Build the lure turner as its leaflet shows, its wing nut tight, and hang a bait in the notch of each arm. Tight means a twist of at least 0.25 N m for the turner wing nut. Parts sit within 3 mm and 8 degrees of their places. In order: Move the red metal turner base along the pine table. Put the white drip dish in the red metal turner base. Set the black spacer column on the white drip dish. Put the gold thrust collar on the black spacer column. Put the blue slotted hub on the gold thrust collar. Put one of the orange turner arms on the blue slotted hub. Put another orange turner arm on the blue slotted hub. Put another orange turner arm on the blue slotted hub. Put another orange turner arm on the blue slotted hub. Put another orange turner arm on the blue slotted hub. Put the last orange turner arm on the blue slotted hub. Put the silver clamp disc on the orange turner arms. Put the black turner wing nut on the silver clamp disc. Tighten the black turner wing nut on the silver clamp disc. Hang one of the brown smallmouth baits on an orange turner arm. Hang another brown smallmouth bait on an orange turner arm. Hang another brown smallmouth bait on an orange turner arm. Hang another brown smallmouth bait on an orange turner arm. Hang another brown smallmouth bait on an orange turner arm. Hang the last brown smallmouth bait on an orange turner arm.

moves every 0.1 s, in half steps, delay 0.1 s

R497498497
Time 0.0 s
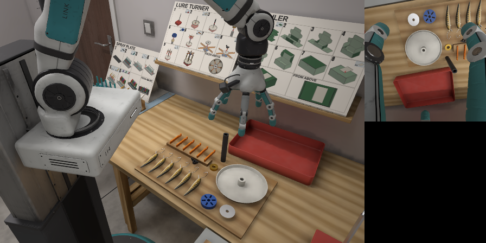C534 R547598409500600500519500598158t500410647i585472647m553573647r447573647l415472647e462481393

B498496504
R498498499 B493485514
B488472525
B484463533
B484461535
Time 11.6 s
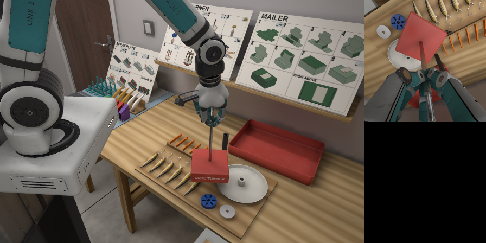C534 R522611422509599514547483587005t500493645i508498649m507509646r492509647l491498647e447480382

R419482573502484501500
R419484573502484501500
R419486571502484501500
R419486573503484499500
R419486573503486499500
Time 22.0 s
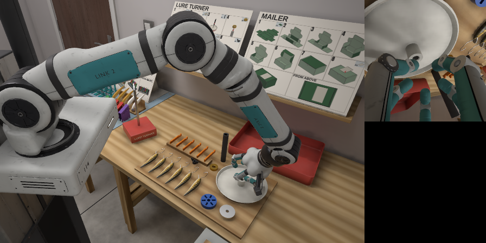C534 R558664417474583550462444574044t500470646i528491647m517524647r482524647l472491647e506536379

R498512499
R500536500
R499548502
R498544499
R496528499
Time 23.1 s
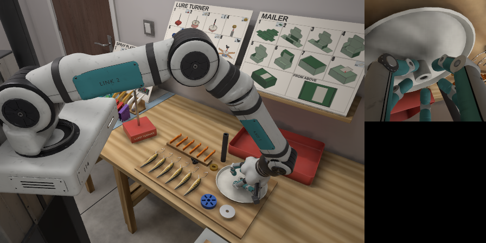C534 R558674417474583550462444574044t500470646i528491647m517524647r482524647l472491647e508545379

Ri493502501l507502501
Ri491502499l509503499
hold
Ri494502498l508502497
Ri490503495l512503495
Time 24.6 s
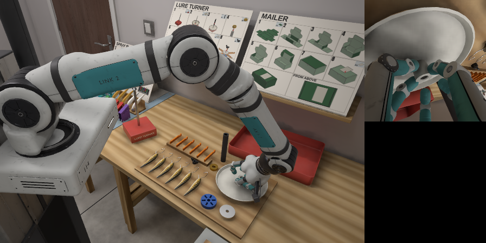C534 R558670417474583550462444574044t500470646i519493648m517524647r482524647l481495648e507539379

R449428501500488500500
R419428506500482500500
R400430513500480500500
R394432519500478500500
R395434528501478503500
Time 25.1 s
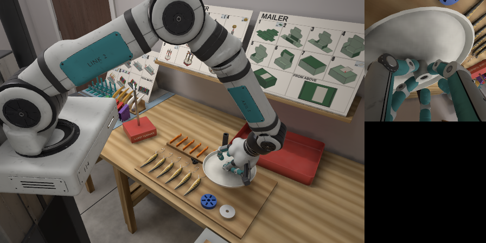C534 R539652420469583546452445568044t500470646i519493648m517524647r482524647l481495648e496516382

R398434538501478503500
R404434548499478502500
R409432558500480500500
R417432566502482501500
R423432573501482503500
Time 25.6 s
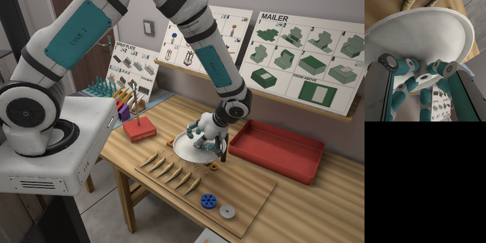C534 R514634433461583539440445558044t500470646i519493648m517524647r482524647l481495648e478499390

R427434580499484502500
R430434585499486502500
R431438588501486503500
R433442588502484501500
R432446590502484501500
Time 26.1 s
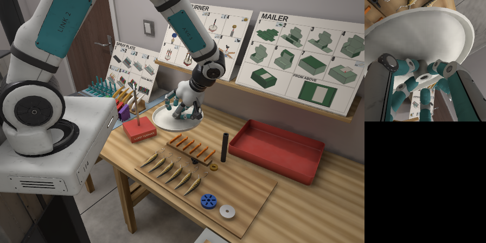C534 R495618455455583532433444549044t500470646i519493648m517524647r482524647l481495648e462491398

R429450593502484501500
R426456592501484503500
R422460591501482503500
R417466587502482501500
R413474584502480501500
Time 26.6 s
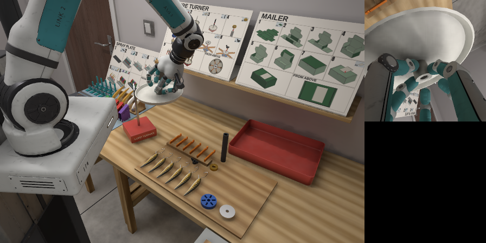C534 R475606481450583525426444537044t500470646i519493648m517524647r482524647l481495648e453490407

R408482581502480501500
R406490576502480501500
R417500560502482501500
R437512541501486503500
R462514522501490503500
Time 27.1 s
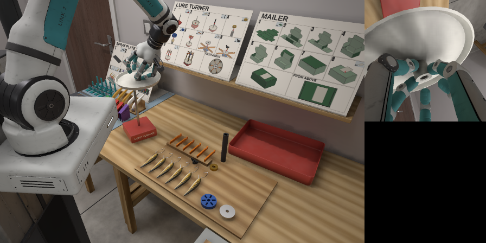C534 R452604500446583515420444523044t500470646i519493648m517524647r482524647l481495648e446493418

hold
hold
hold
hold
R498506499497500501500
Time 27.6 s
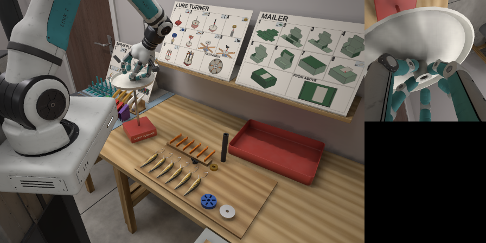C534 R449605502445582514420443521044t500470646i519493648m517524647r482524647l481495648e446494419

R498516499495500503500
R498518499497500503500
R499516497
R499520496
R499526496
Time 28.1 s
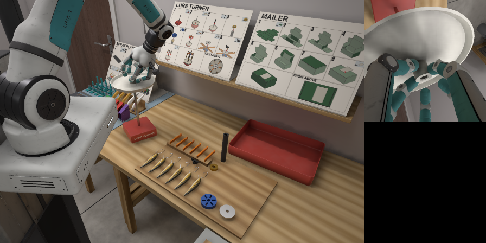C534 R449610503444582512421442522044t500470646i519493648m517524647r482524647l481495648e448497422

R499530497
R498532499
R499536497
R499540497
R499556497
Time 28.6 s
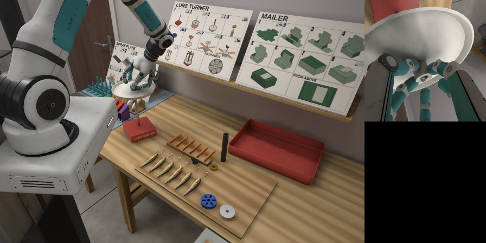C534 R449619503444582512421442522044t500470646i519493648m517524647r482524647l481495648e450501426

R499574497
R499584497
R499584497
R499584497
R499584497
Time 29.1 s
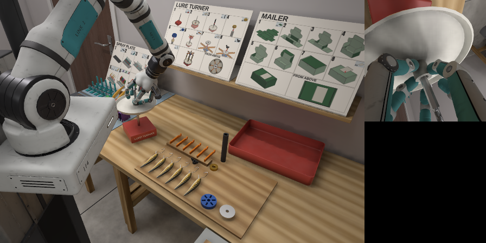C534 R449640503443582512421442522044t500470646i519492648m517524647r482524647l481495648e455513436

R499586497
R499582497
R499566497
R499548497
R499530497
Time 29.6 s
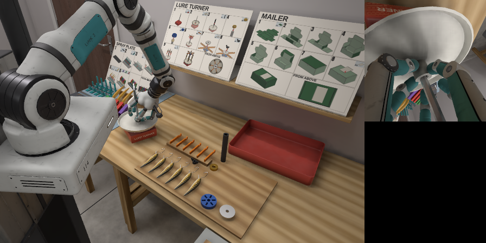C534 R449661503443582512421442522044t500470646i518492648m517524647r482524647l481495648e458527443

R499518497
hold
R499500497
hold
hold
